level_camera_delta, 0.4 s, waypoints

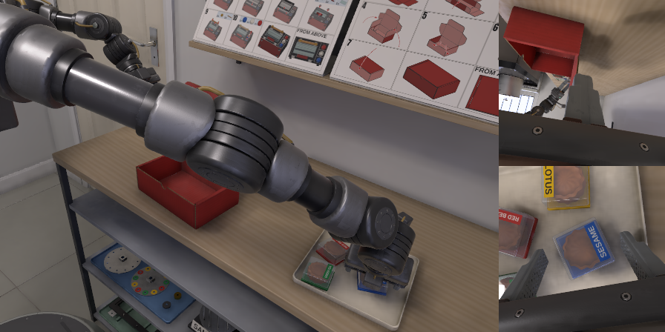R 297 585 556, 24 84 49, 90 0 -43, 88. L -245 459 1048, 57 64 -51, 66 0 75, 0. Base. Camera 1417, 4 52 85, 100 -7 0

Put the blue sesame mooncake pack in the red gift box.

R500500500500500500467 L500500500500500500500 B500500500
